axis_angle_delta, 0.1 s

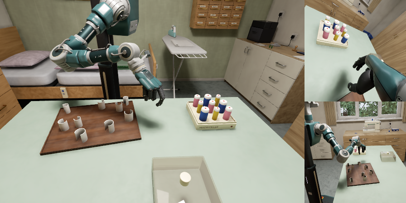R 345 -441 129, 0 0 -100, 95 -32 0, 49, tips 15 15 125, 23 79 126, 6 78 125, -10 41 66, -22 40 59. Base. Camera 473 -997 487, -19 82 -54, 97 24 3

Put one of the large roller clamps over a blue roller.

position: -4.7 -3.1 -0.3; rotation: 0.19 0.06 0.98 0.4; gripper: 4.9; thumb: 0.0 0.0 0.0; index: 0.0 0.0 0.0; middle: 0.0 0.0 0.0; ring: 0.0 0.0 0.0; little: 0.0 0.0 0.0
base: 0.0 0.0 0.0
